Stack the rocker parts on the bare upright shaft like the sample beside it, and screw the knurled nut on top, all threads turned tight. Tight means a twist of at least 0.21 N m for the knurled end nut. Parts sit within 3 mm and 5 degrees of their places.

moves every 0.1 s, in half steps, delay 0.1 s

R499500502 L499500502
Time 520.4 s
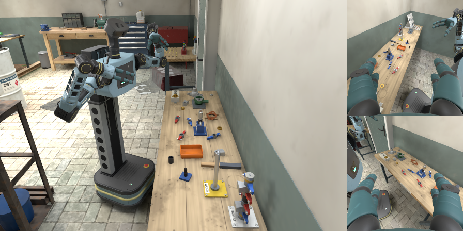C528 R435599545564547561572492431111t519434631i519566631m481566631r481434631e361638524 L472587671522543413405490471112t519566631i519434631m481434631r481566631e470633748

B501498500
B505492500
B511484500
B517477500
B522470501
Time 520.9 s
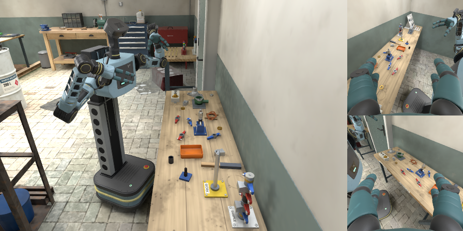C528 R436599539564547561572492431111t519434631i519566631m481566631r481434631e362638517 L473587665522543412405490471112t519566631i519434631m481434631r481566631e471633741

R501502493 B526463501
B529458501
B532454500
B535450500
B538446501
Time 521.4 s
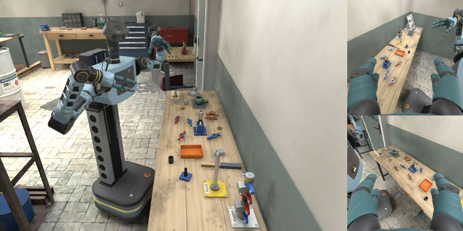C528 R442599510564547561572492431111t519434631i519566631m481566631r481434631e368638488 L478587636523543412405490470112t519566631i519434631m481434631r481566631e476633712

B539445501
B539445501
B538445501
B537446501
B535450500
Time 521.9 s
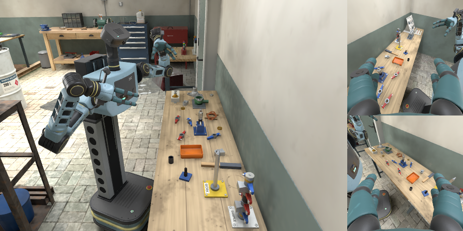C528 R449599473563547561572492431111t519434631i519566631m481566631r481434631e375637451 L485587599523543413405490470112t519566631i519434631m481434631r481566631e483633676

B533454500
B530458501
B526463501
B521470501
B516477500
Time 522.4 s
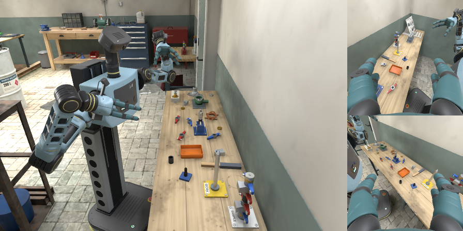C528 R454599448563547562573492432111t519434631i519566631m481566631r481434631e380638429 L490587574523543413405490470112t519566631i519434631m481434631r481566631e487633654

B511484500
B506491500
hold
hold
hold
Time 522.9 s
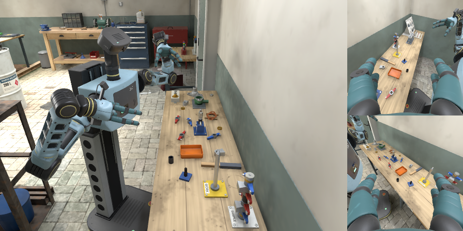C528 R456599441563547562573492432111t519434631i519566631m481566631r481434631e382638419 L491587567523543413405490470112t519566631i519434631m481434631r481566631e489634644

hold
hold
hold
hold
hold
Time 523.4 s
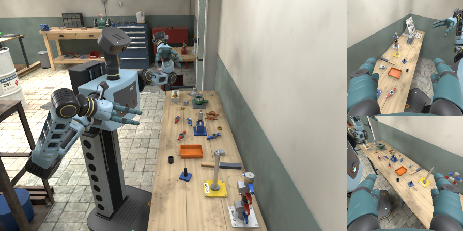C528 R456599441563547562573492432111t519434631i519566631m481566631r481434631e382638419 L492587567523543413405490470112t519566631i519434631m481434631r481566631e489633645

hold
L497500500499500502500
L494500498499500507500
L490502497498500514500
L484502494496502523500
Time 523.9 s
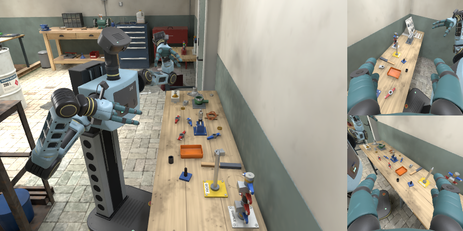C528 R456599441563547562573492432111t519434631i519566631m481566631r481434631e382638419 L491587567522543413406486470112t519566631i519434631m481434631r481566631e489633645

L477502493495502533500
L471502491495502543500
L467504490494502553500
L461502487493502563500
L455500488494502574500e489500506
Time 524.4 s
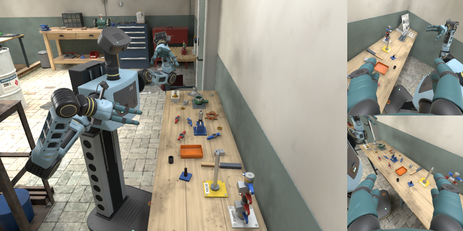C528 R456599441563547562573492432111t519434631i519566631m481566631r481434631e382638419 L485588565506544411415456472112t519566631i519434631m481434631r481566631e488633645

L449496488498502585500
L445492490503502595500
L443486493506502603500
L440480496510502614500
L440472499516504625500
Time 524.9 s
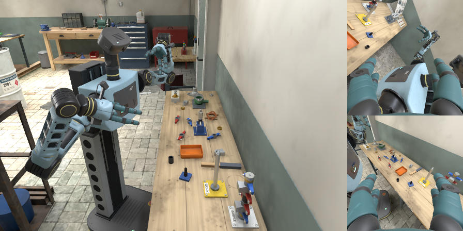C528 R456599441563547562573492432111t519434631i519566631m481566631r481434631e382638419 L473586562476539411463412471112t519566631i519434631m481434631r481566631e486632646

L441464502524506634500e485494508
L445454505533508642500
L451444511542510647500
L461432514551516655500
L474424518560522660500
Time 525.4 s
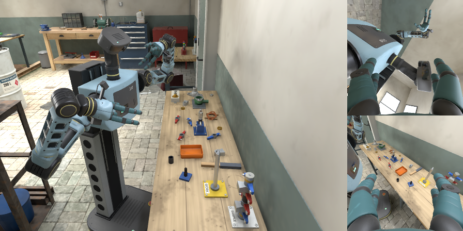C528 R456599441563547562573492432111t519434631i519566631m481566631r481434631e382638419 L462577563445519419543423453112t519566631i519434631m481434631r481566631e484632648

L490416518569530665500e485488511
L507410519576540669500
L527404518581550673500
L548404518585560674500
L570408513588574676500
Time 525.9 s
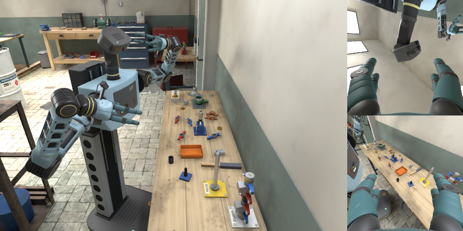C528 R456599441563547562573492432111t519434631i519566631m481566631r481434631e382638419 L462558567429475434557534425112t519566631i519434631m481434631r481566631e482629650

L593416509587586678500e493490505
L612428504584598678500e489486506
L633442499577610677500
L644460492569620678500
L636476483560626678500e489494506
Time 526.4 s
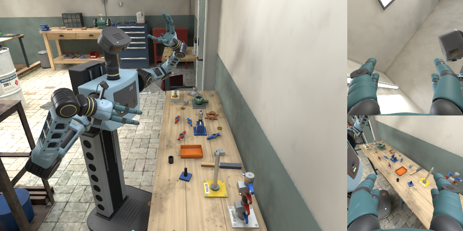C528 R456599441563547562573492432111t519434631i519566631m481566631r481434631e382637419 L484541568453430446431567473112t519566631i519434631m481434631r481566631e480626651

L613494470552626682500e479506509
L623524458542600687500e470516511
L653574455542562684500e464524511
L667634456551534673500e458526509
L640686460560528660500e457526510
